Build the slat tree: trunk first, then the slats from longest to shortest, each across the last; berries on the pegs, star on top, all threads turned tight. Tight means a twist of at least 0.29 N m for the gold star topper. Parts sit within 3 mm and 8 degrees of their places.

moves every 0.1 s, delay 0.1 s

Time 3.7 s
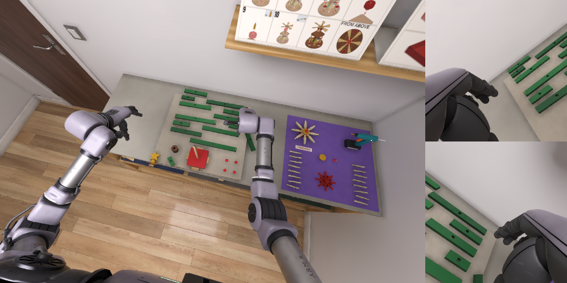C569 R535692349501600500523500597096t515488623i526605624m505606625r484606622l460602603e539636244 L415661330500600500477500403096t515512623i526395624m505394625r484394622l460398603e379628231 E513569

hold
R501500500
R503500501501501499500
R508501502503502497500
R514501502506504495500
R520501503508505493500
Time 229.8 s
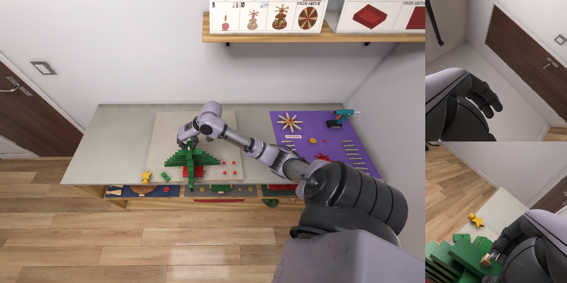C558 R473667348499600498400499493020t515528624i522563625m505562626r488543556l472540551e565640315 L395638207436572527557567454042t515482624i523424625m505425625r487424622l466424609e505654151 E440558

hold
hold
hold
Rt501515496i500493498m500492497
Rt500499500i500499500m500499500
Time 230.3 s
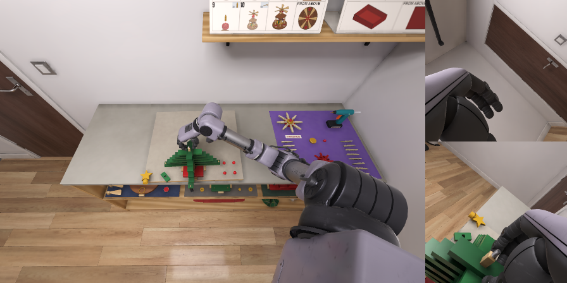C558 R473668348499600498400499493020t515528624i522563625m505562626r488543556l472540551e565641314 L395638207436572527557567454042t515482624i523424625m505425625r487424622l466424609e505654151 E440558

Ri500501500m500501500
hold
Rt500501500i500501500m500501500
Rt500500499i500501500m500501500
Rt500496500i500505500m500505500
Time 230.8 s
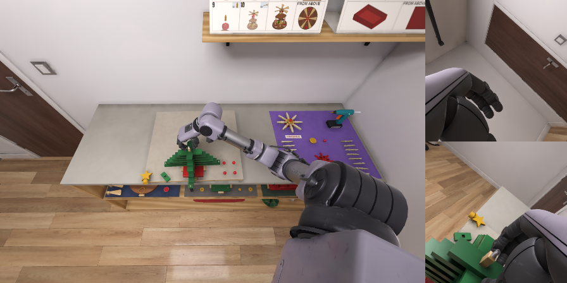C558 R473668348499600498400499493025t515525624i522565625m505564626r488543556l472540551e565641314 L395638207436572527557567454042t515482624i523424625m505425625r487424622l466424609e505654151 E440558

Rt500494500i501507500m500509499r500498505l500498504
Rt500496500m500506499r500499505l501497505
Rt500499500r500499505l501498506
R500497501t500501500r500499505l500499504
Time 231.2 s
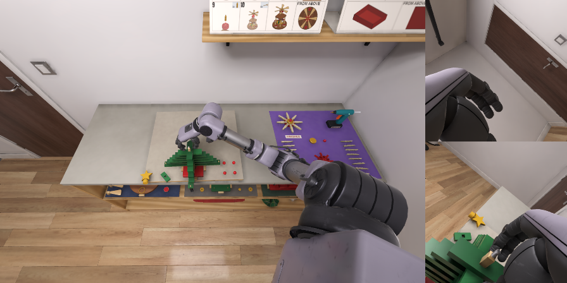C558 R473668348499600498400499493037t515520624i523572625m505572625r488542560l473538556e565641314 L395638207436572527557567454042t515482624i523424625m505425625r487424622l466424609e505654151 E440558

R500493503r500499505l500500503
R501487510500502500500r500499504
R503482518500504500500
R508482524500508500500
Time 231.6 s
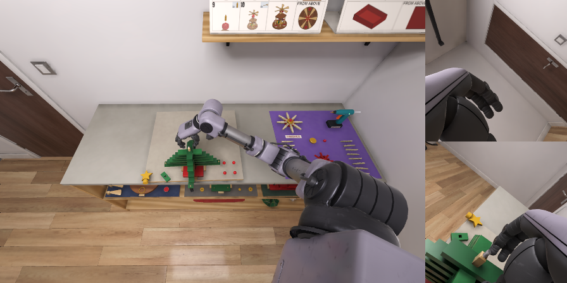C558 R473665350499600498400499494036t515521624i523572625m505572625r489540566l473538559e565639316 L395638207436572527557568454042t515482624i523424625m505425625r487424622l466424609e505654151 E440558

R514488526500513501500
R519499525500517501500
R520510522499518500500
R519517521499519500500
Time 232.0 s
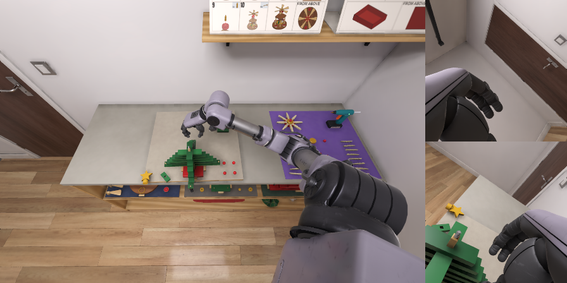C558 R479661361498600498401499514036t515521624i523572625m505572625r489540566l473538559e573631324 L395638207436572527557567454042t515482624i523424625m505425625r487424622l466424609e505654151 E440558

R519520522500519500500
R520521522500519500500
R519521521500519500500
R519521522500519500500
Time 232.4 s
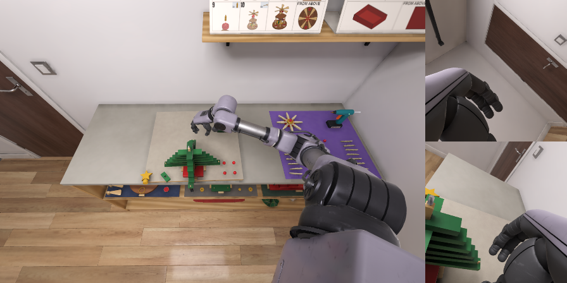C558 R487670370498600497409499541036t515521624i523572625m505572625r489540566l473538559e581629323 L395638207436572527557567454042t515482624i523424625m505425625r487424622l466424609e505654151 E440558

R519521522500519500500
R519521522501519500500
R519520521501519500500
R519520521500519500500
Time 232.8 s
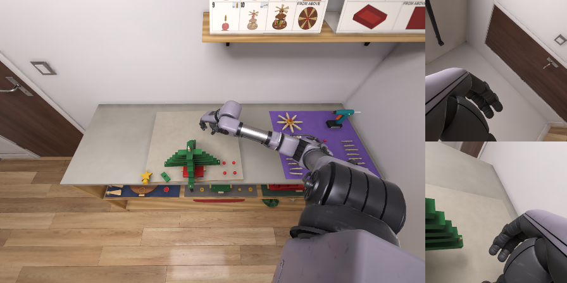C558 R495679380497600498424499565036t515521624i523572625m505572625r489540566l473538559e584630320 L395638207436572527557567454042t515482624i523424625m505425625r487424622l466424609e505654151 E440558

R519520522500518500500
R519520521500518500500
R519521521500519500500
R519521522500519500500
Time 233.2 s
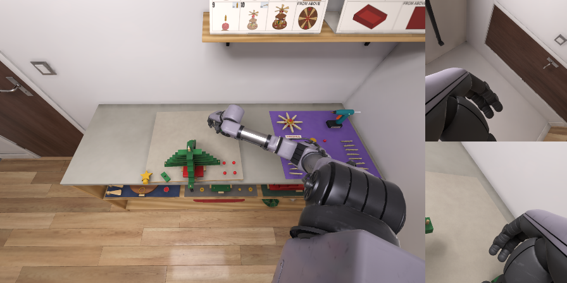C558 R503687389496600498444500583036t515521624i523572625m505572625r489540566l473538559e583633318 L395638207436572527557568454042t515482624i523424625m505425625r487424622l466424609e505654151 E440558

R519521522500519500500
R519520522501519500500
R518520521501519500500
R518520521500519500500
